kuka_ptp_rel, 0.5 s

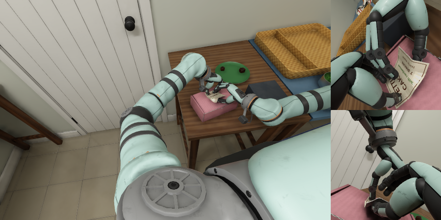R joints 35 48 -76 120 -28 -68 138, 429 -67 95, 57 47 -68, 77 -1 64, 22, tips 12 19 103, 18 54 105, 4 54 105. L joints 58 18 -54 77 91 -70 -11, 469 -72 75, 1 -1 -100, -8 100 -1, 30, tips 13 -18 104, 18 -60 105, 4 -60 105. Torso joints 288. Base. Camera 50 226 614, 59 -11 -80, -30 -95 -9

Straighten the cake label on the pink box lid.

R: PTP_REL {A1 -4.17, A2 -2.98, A3 2.27, A4 -1.44, A5 -4.09, A6 -3.28, A7 4.69}
R: GRIP(21.0)
R: SET_thumb({thumb_x 0.4, thumb_y 2.8, thumb_z 1.8})
L: PTP_REL {A1 0.01, A2 -0.05, A3 0.02, A4 -0.15, A5 0.06, A6 0.01, A7 -0.12}
L: GRIP(29.5)
